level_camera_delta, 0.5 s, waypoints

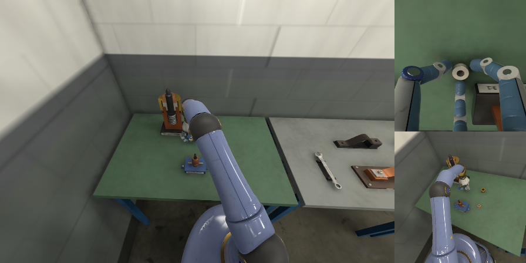R -39 703 599, 1 100 -1, -84 1 54, 34, tips 0 -24 147, 23 13 146, -22 13 146. Base. Camera 725, 0 73 68, 100 0 0

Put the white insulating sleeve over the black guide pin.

R500501500500499500474t500509500i493496500m506497500
